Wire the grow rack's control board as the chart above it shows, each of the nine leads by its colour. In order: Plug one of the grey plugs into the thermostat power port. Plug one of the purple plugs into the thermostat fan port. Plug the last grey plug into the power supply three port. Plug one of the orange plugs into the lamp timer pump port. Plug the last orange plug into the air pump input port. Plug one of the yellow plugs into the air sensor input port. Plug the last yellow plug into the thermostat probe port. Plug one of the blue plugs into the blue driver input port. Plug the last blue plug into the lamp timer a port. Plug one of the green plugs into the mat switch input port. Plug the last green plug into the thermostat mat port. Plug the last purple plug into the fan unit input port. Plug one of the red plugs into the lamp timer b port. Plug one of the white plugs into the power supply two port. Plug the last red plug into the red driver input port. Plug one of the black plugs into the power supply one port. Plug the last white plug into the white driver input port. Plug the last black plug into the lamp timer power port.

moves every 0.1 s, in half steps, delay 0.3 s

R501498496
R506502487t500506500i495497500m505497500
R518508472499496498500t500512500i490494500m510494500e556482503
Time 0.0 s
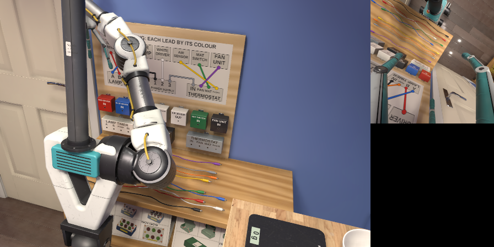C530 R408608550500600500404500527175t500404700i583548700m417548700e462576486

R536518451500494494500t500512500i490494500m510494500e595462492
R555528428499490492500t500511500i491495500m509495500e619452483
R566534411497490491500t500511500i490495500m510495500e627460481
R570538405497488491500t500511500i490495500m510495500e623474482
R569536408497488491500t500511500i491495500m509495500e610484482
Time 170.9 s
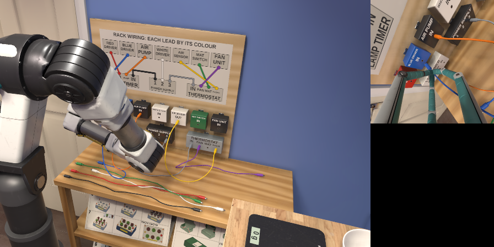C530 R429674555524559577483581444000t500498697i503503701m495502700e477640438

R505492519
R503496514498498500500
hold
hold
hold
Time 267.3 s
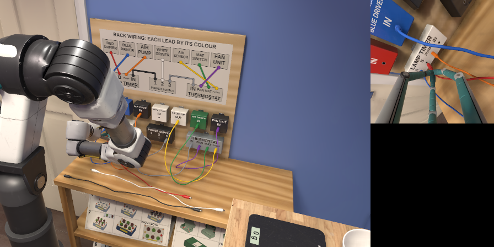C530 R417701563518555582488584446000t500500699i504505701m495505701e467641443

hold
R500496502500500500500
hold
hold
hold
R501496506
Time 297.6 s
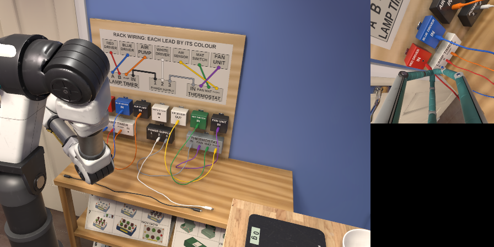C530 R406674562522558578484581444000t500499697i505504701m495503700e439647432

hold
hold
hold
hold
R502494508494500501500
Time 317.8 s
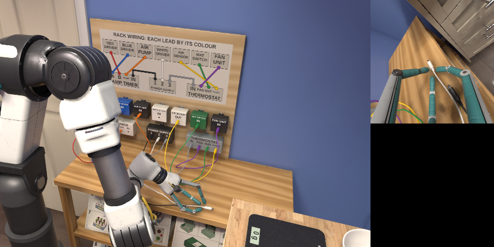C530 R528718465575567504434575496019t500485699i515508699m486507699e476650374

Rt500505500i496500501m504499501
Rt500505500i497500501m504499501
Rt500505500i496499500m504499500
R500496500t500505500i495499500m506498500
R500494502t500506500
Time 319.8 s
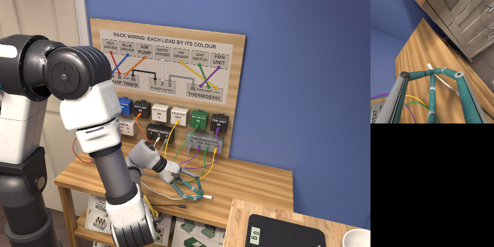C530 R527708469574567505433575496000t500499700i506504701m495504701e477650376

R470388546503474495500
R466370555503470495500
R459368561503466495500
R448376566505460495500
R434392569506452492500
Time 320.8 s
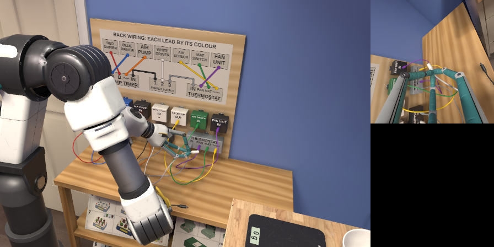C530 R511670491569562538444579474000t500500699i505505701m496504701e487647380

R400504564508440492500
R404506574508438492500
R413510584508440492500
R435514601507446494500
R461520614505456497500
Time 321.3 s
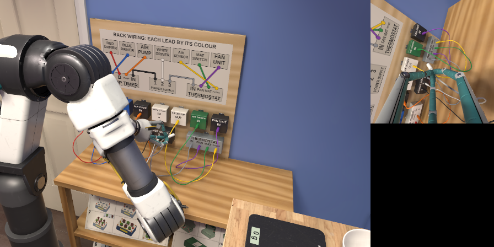C530 R490667506551556565463583458000t500500699i505505701m496505701e494644380

R487520612503468497500
R502518598502478500500
R509512574502488500500
R508508553502492500500
R502504528e500498516
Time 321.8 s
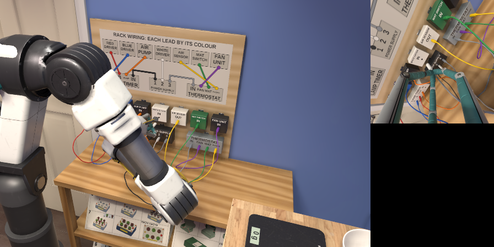C530 R473670530523550584487587452000t500500699i505505701m496505701e501641392

Re501500504
R498498500
hold
hold
hold
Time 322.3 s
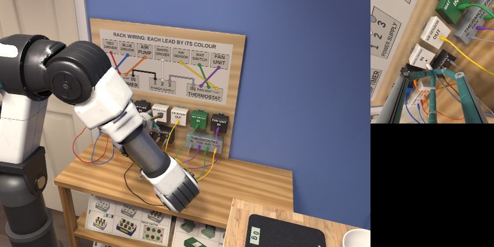C530 R475673542517549585490587452000t500500699i505505701m496505701e502640400

hold
hold
hold
hold
hold
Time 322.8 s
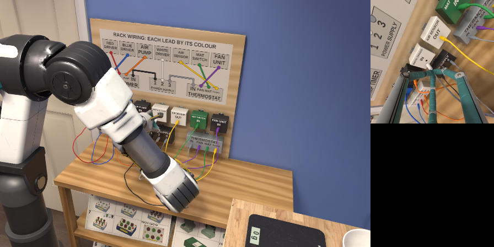C530 R475672542517549586490587452000t500500699i505505701m496505701e502640400

R502496508492500502500
R504494518486500503500
R506492525484500504500
R505496523488500503500
R505496519
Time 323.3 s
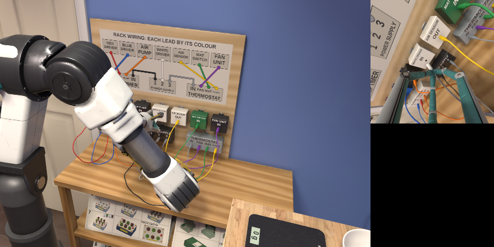C530 R475673543517551584490586450000t500500699i505505701m496505701e502640400

R503496514496500501500
R500496508
hold
hold
hold
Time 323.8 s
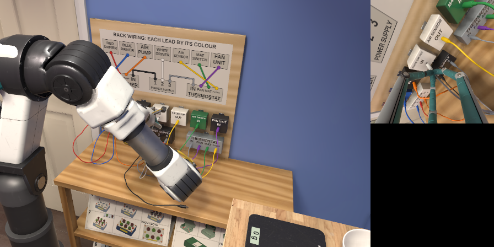C530 R476673547516557581488582445000t500500699i505505701m496505701e504638408

hold
R502494508
R503492514
R504490518
R505492519
R507492523
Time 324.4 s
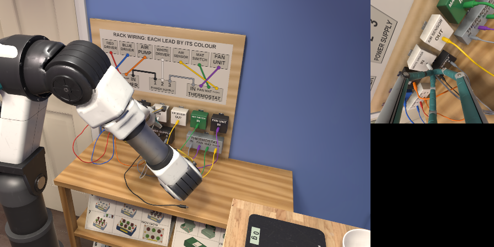C530 R476672548516557580488582444000t500500699i505505701m496505701e504638409

R508492525t500527486i463475477m539474475
R507492523t500522490i469478482m533477481
Rt500516493i476482487m527481486
Rt500511496i482485491m520484490
Rt500506499i489488495m513488494
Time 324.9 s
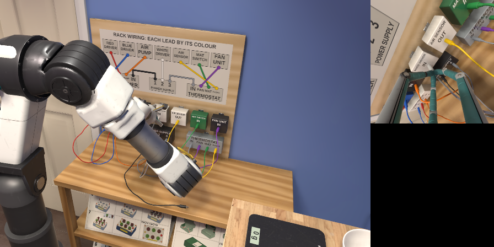C530 R477672550516558580488582443000t500502698i504507701m496507701e504637411

hold
hold
Rt500507497
hold
Ri487490494m514488493
Rt500510496i486490494m516489493
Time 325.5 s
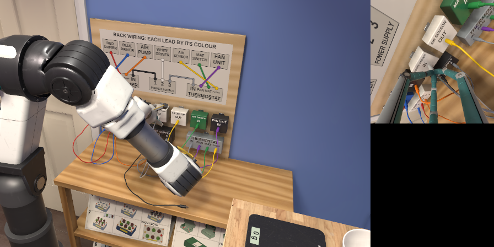C530 R477671550516558580488581443001t500501700i506507701m495509701e505637412

Rt500509496i487491494m515490493
Rt500510496i486490494m516489493
Rt500511495i485490493m518488492
Rt500506498i491493496m511492495
hold
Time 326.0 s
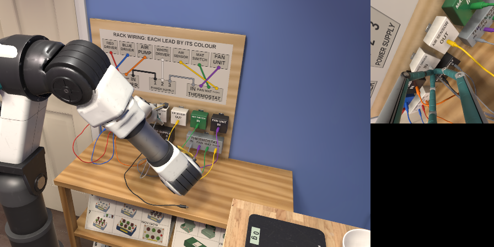C530 R478671552516557580488582444000t500499700i506505701m494505702e504637412

Rt500505498i492494496
hold
Rm511493496
hold
Rm510493496
Rt500505498
Ri492495497
Rm510494496
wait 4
Rt500505498i493495497
hold
Rt500504498i493496497m509494496
hold
hold
Rm509495496
Rt500504498
hold
hold
R497498497
R496498493t500498499i498499498m504498497
R495498487t500485500i509505499m492505499
R493496481t500475500i518511499m482511499
R490492476t500477500i518511500m481511500
R489484472t500488500i511506500
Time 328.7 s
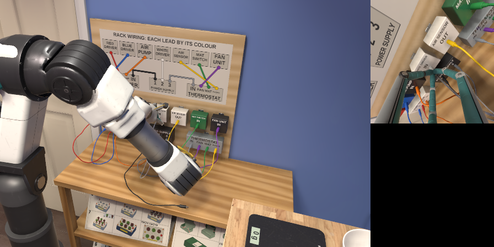C530 R478671552516557581488582444000t500497699i506505700m494505701e504637412

R485474460m496502499e506500472
R481464447i500499500m500499500
R478448431
R477440419500504498500t500501500
R484464413500516500500
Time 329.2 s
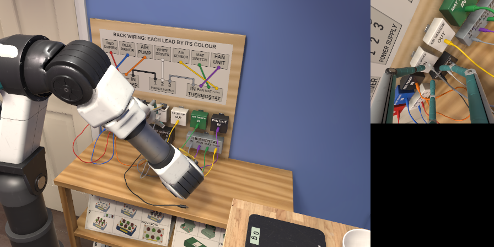C530 R477670547516557581488582444045t500471699i524516699m475516700e505637408

R493500409499532502500
R501528401497546503500t500501501i499499500m501499500
R506538392495556503500
R508544385495560503500e413548444
R510546383495562503500
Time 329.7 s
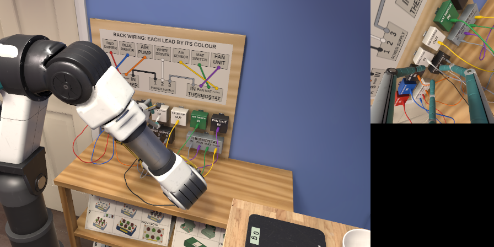C530 R474662529522557579483582445043t500472699i524515699m476514700e506638399

R512546384495564503500
R512546384495564503500
R512548384493564504500
R513550382493562506500
R515556379495562505500e407514437
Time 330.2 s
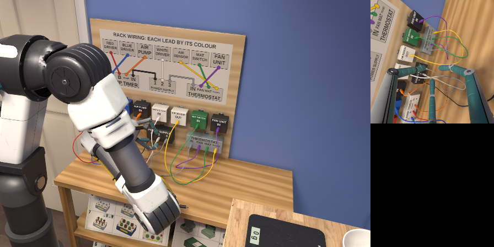C530 R478672504551561561458579455041t500473700i523514699m477514700e488647386

R517562379495558503500e387508422
R519568387495550503500e391502421
R521568405496538501500e429494434
R529566440498524500500
R533562474498514500500
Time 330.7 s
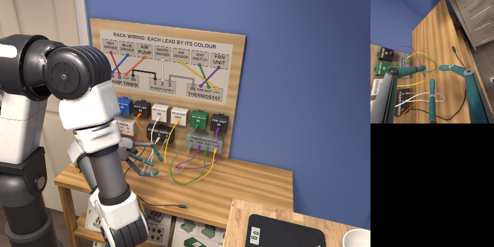C530 R483684476569566530438575476041t500473700i523514699m477514700e469651374

R530548497
R520532508
R510516506
hold
R500500500
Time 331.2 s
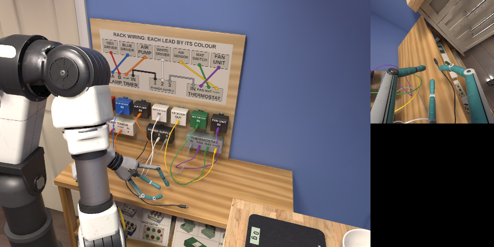C530 R490698462573567515434574487041t500473700i523514699m477514700e461651365

hold
hold
hold
R520524506500502498500t500504500i498498500m503498500
R542552513500504498500t500506500i496497500m505497500
R557576517500506498500t500506500
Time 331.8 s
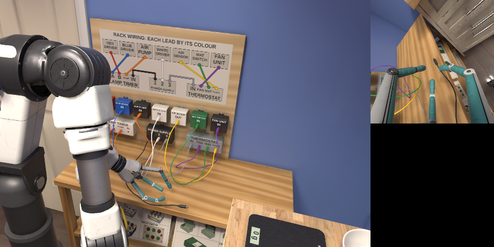C530 R492701463572567515434574487041t500473700i523514699m477514700e461651366

R553580516500506500500t500506500i496498500m505497500
R537570510500506500500t500506500i496498500m505497500
R519552504t500506500i496498500m505497500
R506530501t500506500i496498500m505497500
Rt500506500i496498500m505497500
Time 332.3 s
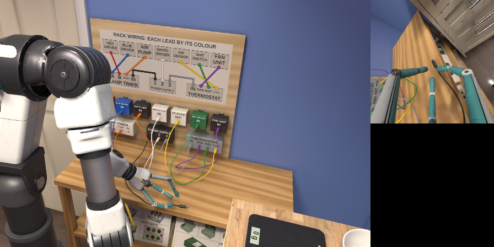C530 R501713466574567512434575489027t500481700i518511699m483510700e464651370

R499504496t500506500i496498501m505497500
R499504496t500506500i496499501m505498500
R499502496t500506500i496499501m505498500
Rt500506500i495499500m505498500
Rt500506499i495499500m505498500
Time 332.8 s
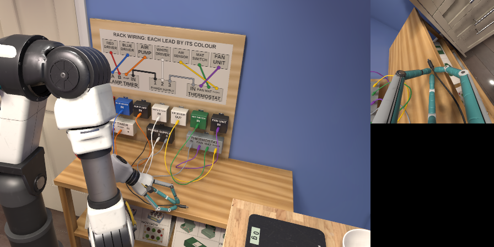C530 R503719466574567511434575490008t500491700i512505699m491504700e464652372

Rt500502499i494499500m505498500
R500498498i494499500m506497500
R500494500i498501499m507497499
R502486508t500504499i495500498m505498498
R502478516t500510496i487495495m512494494
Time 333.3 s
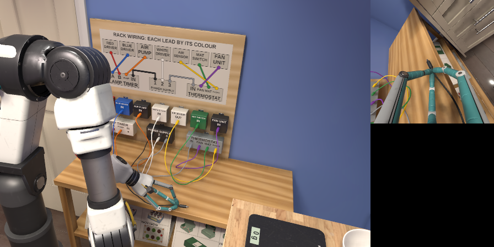C530 R503719466574567511434575490001t500495700i509503700m494502701e465652372

R502464526t500516493i479490491m519489490
R501456531t500519492i476487489m524486488
R499448531
R496450526t500517493
R495464514
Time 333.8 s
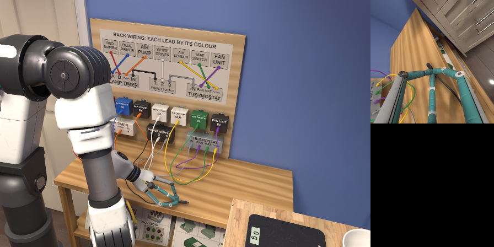C530 R503716468574567511434574489000t500496699i506503700m495503700e465652373

hold
hold
hold
hold
R481480505502494500500t500524488i468482482m533481481
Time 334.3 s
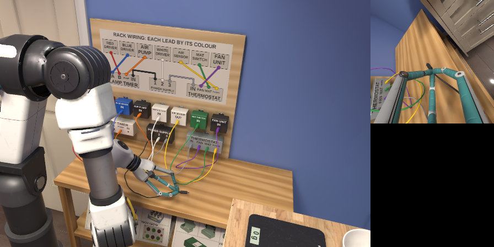C530 R503708473574567511434574489000t500497699i506503700m495503700e465653377

R462460511502486500500t500529486i463479478m538478477
R432434518503474497500t500529485i462479477m539477476
R413420522503464495500
R393416527503456495500t500528486
R384424531505450495500
R377444535505446495500
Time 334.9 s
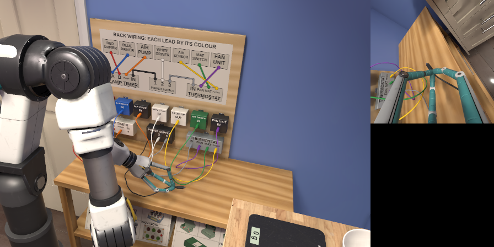C530 R498702475573566517435575485000t500499698i506503700m496503700e464653375

R373462538505444495500
R370482541505442495500
R370494543505442495500
R376502548505440495500
R383504554505442495500
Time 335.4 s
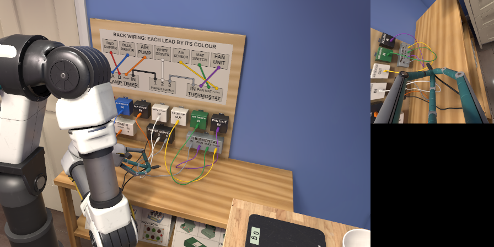C530 R472687484564563545447578466000t500499698i505504700m496504700e466652372

R401510577505442497500
R425518602505446497500
R461526624503456497500
R491530636502468500500
R505532643502478500500
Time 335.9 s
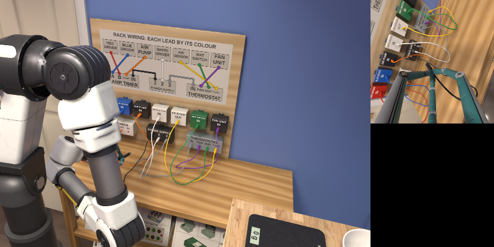C530 R444687497541558570470581450000t500499698i505504700m496504700e470652377

R505534643502484500500
R495534639502488500500
R489532628500490500500
R485528610
R485522592
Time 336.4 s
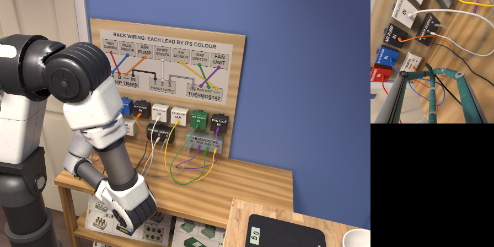C530 R438694527524556579484583446000t500499698i505504700m496504700e474652398

R487516569
R491512549500498502500
R492506527
hold
hold
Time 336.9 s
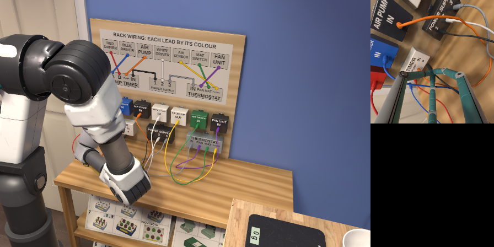C530 R436700549521556580487583446000t500499698i505504700m496504700e468651417

R498496499
hold
R500498500
R504496507496498501500
R505494513492496500500
R507492519492496500500
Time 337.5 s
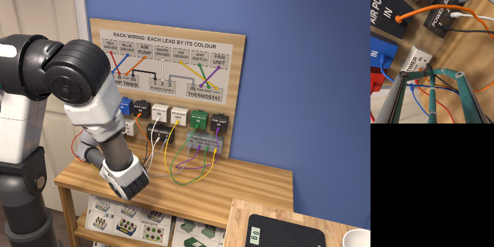C530 R435702554520556580486583445000t500499698i505504700m496504700e467651420

R507494519492498502500
R506496517
R503498514498500500500
hold
hold
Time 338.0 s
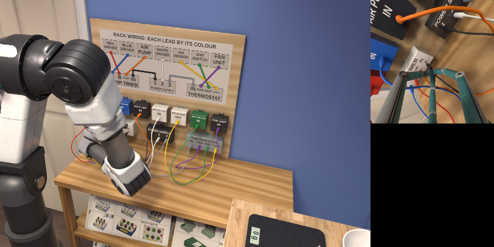C530 R436701557518560578487580442000t500499698i505504700m496504700e468649423

hold
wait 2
R501494506
R502492510
R503490514
R506492515
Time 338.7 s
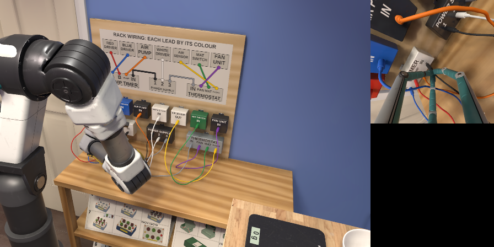C530 R437701559518561578487579441000t500500697i505504700m496504700e468649425

R506492517t500526488i464478478m537476477
R507494519t500520491i470481483m531480482
R507494523t500515494i477484488m525483487
R510494524t500509497i483488492m518486491
Rt500504500i490491496m511490495
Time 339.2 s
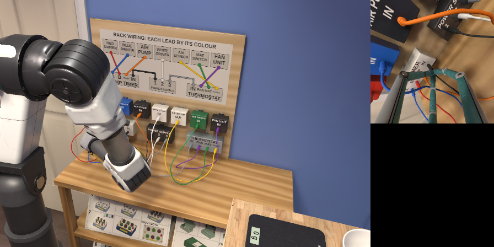C530 R437701560517561577487579441000t500500697i505505700m496505700e468648426

Rt500504499
Ri490490496
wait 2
R504494509t500501499i493491496m509490495
R501494506t500490500i503497498m498496497
R500494502t500478501i514504499m486503499
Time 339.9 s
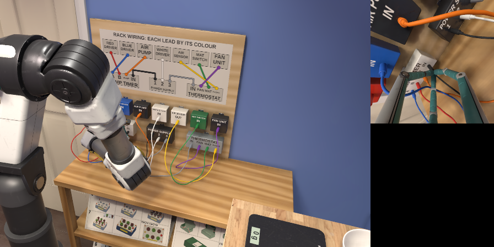C530 R438700562517561577487579440000t500500698i505507700m495508701e468648428

R499492494t500476501i517509500m482505500
R493490481m483507501
R489484470m492504500
R486474458m498501500
R481464447
R476448432
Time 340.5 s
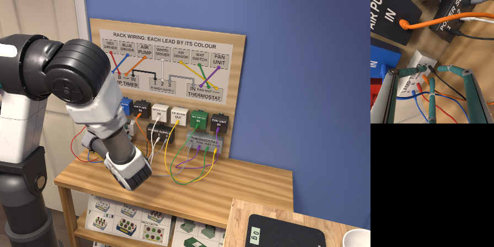C530 R438700562518561578487579441037t500475699i522513699m479513700e468648427

R477438419e510512444
R502434421502508500500
R533438429503514497500
R561438434503522497500
R573436434505524497500
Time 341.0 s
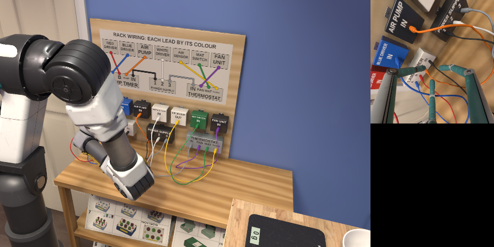C530 R434691549517560578487580441041t500473699i523514699m477514699e471650418

R576432431505526497500
R578432428505528497500
R578432428505528497500
R576432429505528497500
R571436434505526497500
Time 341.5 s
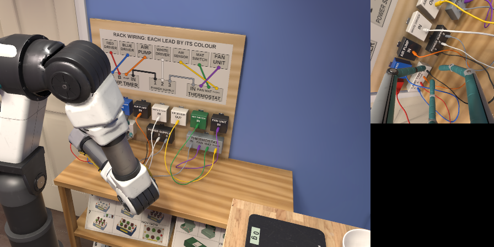C530 R447677534529558576480582446041t500473699i523514699m477514699e476651406

R562444440505522497500
R551454453503518497500
R540462462503516497500
R529472473501512498500
R516482482501508498500
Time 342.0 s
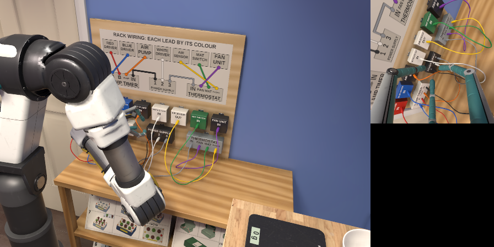C530 R465663519544555571471584454041t500473699i523514699m477514699e481650397

R506490490
R501494496
hold
hold
hold
